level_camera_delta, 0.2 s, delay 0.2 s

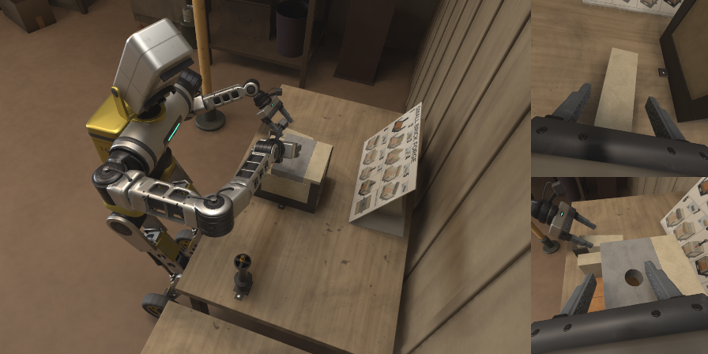R 104 967 921, 37 61 71, 93 -17 -34, 73. L 117 1123 1175, 67 65 -36, -48 0 -88, 83. Base. Camera 1193, 3 78 63, 100 -3 0

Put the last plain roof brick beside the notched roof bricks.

R482485407502511505493 L526532486500500500483 B500500500
